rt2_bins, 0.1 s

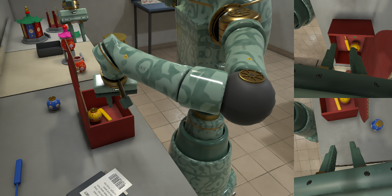R 556 -184 271, -13 40 -91, 94 33 1, 30. L 420 240 210, 0 -42 -91, 100 1 -1, 30. Base. Camera 423 814 599, -13 -82 -55, -99 16 0

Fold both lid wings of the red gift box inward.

0 128 128 128 128 128 128 186 128 128 128 128 128 128 185 122 113 138
